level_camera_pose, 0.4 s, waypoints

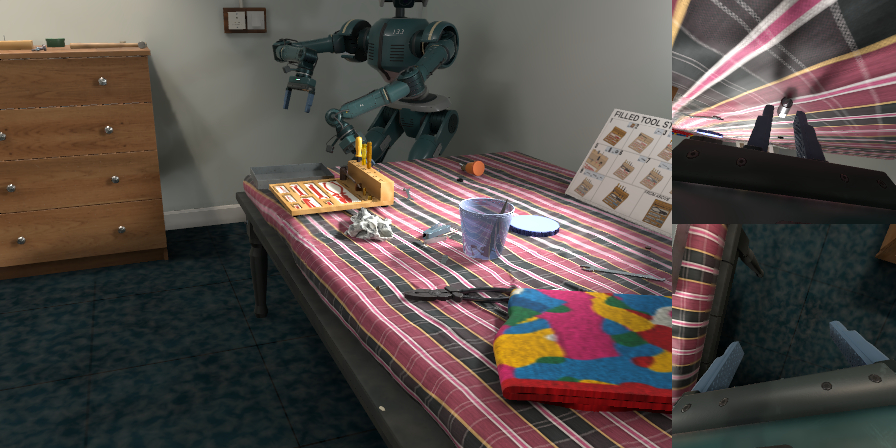R -157 397 2437, -22 94 -25, -75 0 66, 110. L 119 545 2114, 60 74 -31, 45 1 89, 27. Base. Camera 575, 0 34 94, 100 0 0
R461599859478594475425500566110 L530636779560574469545501589027 B500500500

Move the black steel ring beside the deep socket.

L539625776554582480533502594036
